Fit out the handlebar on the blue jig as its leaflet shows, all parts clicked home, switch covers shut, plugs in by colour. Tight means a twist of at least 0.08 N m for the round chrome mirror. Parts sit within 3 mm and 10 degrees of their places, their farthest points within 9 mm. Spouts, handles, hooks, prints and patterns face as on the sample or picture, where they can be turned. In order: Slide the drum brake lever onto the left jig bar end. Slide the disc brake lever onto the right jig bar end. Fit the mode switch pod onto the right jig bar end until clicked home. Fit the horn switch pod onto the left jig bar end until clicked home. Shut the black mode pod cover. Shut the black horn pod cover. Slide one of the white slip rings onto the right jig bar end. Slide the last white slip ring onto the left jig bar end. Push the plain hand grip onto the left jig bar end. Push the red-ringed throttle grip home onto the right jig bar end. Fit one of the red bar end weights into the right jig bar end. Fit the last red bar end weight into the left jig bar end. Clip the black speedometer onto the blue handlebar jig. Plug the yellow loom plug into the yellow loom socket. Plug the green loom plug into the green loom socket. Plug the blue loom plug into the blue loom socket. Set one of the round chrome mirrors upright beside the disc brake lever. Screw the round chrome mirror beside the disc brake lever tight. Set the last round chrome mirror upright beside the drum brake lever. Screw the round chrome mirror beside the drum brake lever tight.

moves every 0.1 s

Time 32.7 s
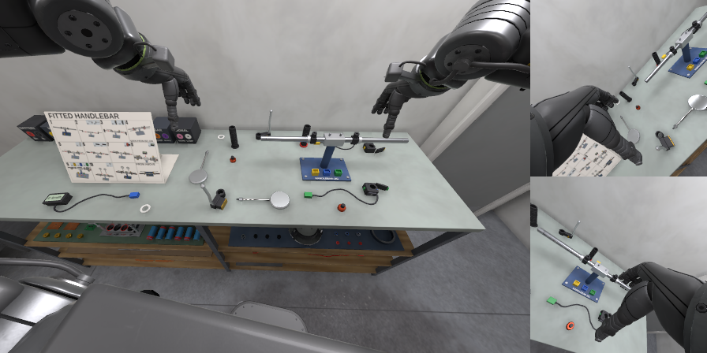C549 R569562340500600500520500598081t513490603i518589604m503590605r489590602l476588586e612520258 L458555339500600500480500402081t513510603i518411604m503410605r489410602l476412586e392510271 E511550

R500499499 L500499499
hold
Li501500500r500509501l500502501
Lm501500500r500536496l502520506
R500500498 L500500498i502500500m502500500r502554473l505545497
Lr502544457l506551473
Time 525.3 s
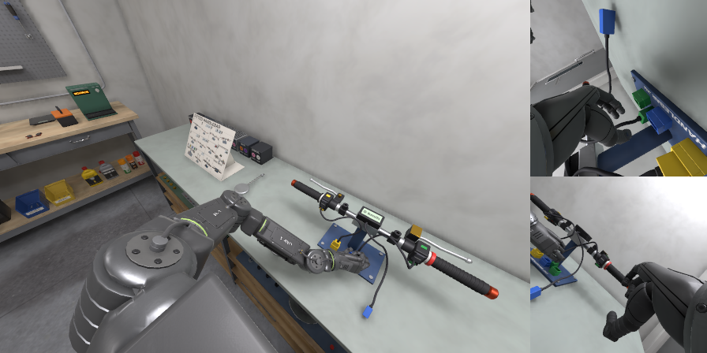C539 R596637253531577556538436567032t512509591i513569591m505536562r492534555l482532550e596584149 L582658326566531569428500569027t512480605i520440606m505440605r492466555l482467550e476603332 E543540

L508503508
hold
hold
Lt500496500i500504500m500503500
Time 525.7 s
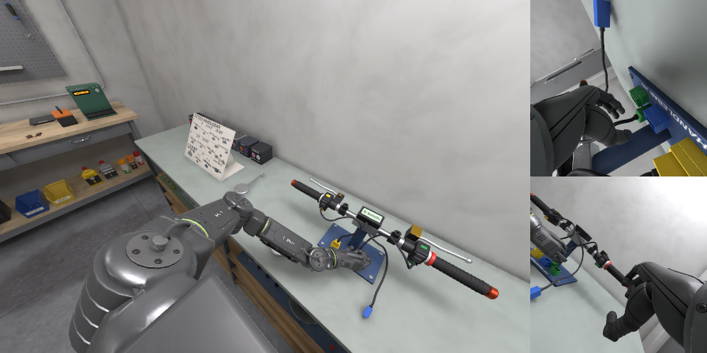C539 R596637253531577556538436567032t512509591i513569591m505536562r492534555l482532550e596584149 L584659328566531569428500569028t513481605i520440606m505440606r492466556l482467550e477604331 E543540

Lt500494500i500507500m500506500
Lt500494500
Lt500495500i500507500m500506500
Lt500495500i500507500m500506500
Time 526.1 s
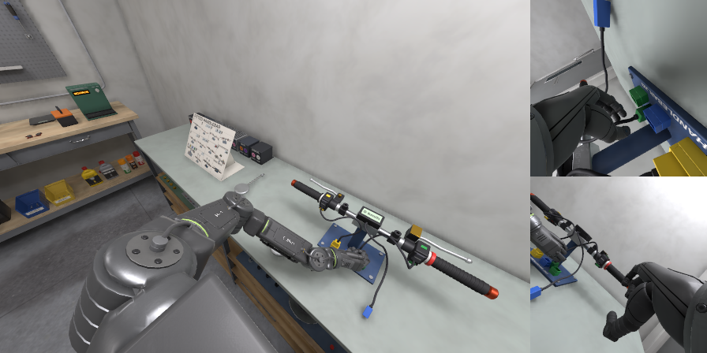C539 R596637253531577556538436567032t512509591i513569591m505536562r492534555l482532550e596584149 L584659328566531569428500569013t513474605i520449606m505447606r492466556l482467550e477604331 E543540

Lt500495500i500507500m500506500
Lt500495500i500507500m500506500
Lt500495499i500506499m500506499
Lt500494500i500508498m500506500
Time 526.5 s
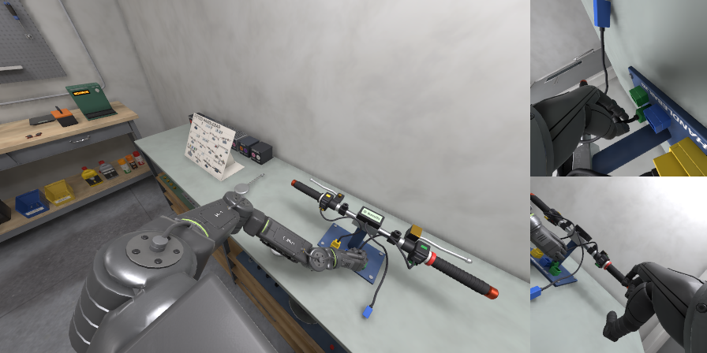C539 R596637253531577556538436567032t512509591i513569591m505536562r492534555l482532550e596584149 L584659328566531569428500569002t513470605i521455606m505455605r492466556l482467550e477604331 E543540

Lm500506500
Lt500498499m500505500
Lt500493498m500503498
Lt501486496i497507497m500505497r500500499l501500499
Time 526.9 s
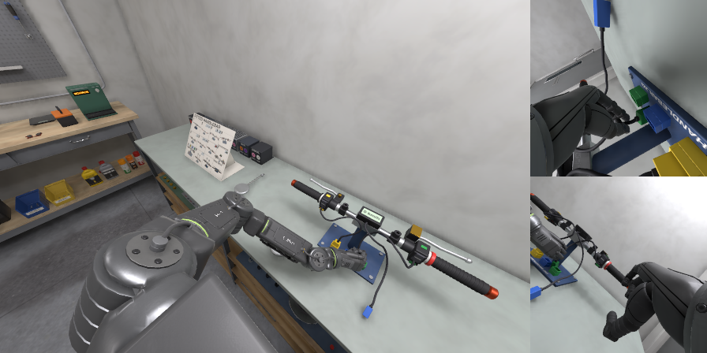C539 R596637253531577556538436567032t512509591i513569591m505536562r492534555l482532550e596584149 L584659328566531569428500569001t513471606i522458606m505458606r492466556l482467550e477604331 E543540

L499500500t501480494i496509497m499507496r500500497l501500498
Lt502479493i495510496m499508496
Ll501500498
L499497500r500500498l500500498
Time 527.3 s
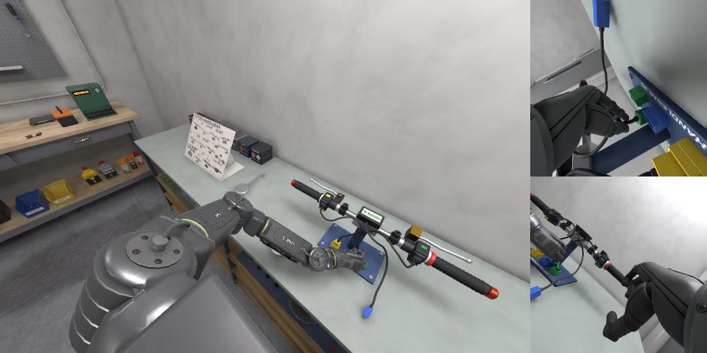C539 R596637253531577556538436567032t512509591i513569591m505536562r492534555l482532550e596584149 L584659328566531569428500569000t512470606i520456606m506459606r492466553l483467548e477604331 E543540

L498489499t502480493r500500498
L496481496r500500498l500500498
L491478490r500500498
L487480484r500500498l500499498
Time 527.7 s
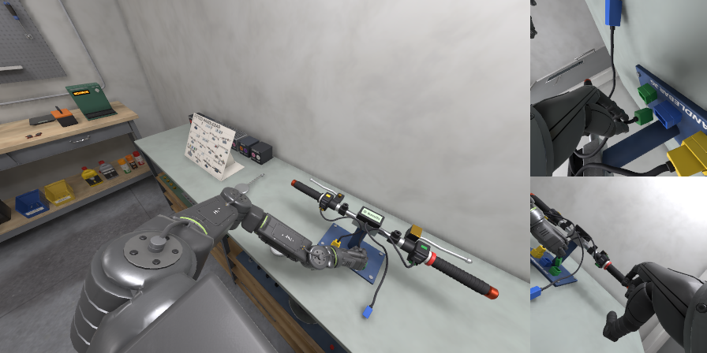C539 R596637253531577556538436567032t512509591i513569591m505536562r492534555l482532550e596584149 L583653326566531569428500569000t512470606i520456606m506459605r492467550l482467546e476601333 E543540

L482488476r500500498e491494505
L479496471r500499498l500499498e491500501
L477504469e490506497
L477511471e490511494
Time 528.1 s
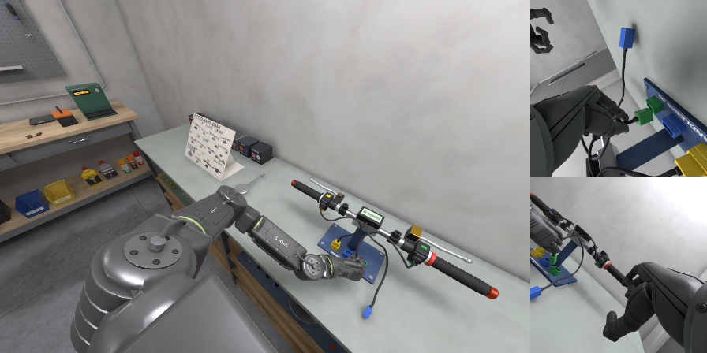C539 R596637253531577556538436567032t512509591i513569591m505536562r492534555l482532550e596584149 L576652317566531569428500569000t512470606i520456606m506459605r492466548l482466544e473601334 E543540

L479515474r500499499l500499499e491513492
L483518479e494513491
L489520487
L494519493r499499499
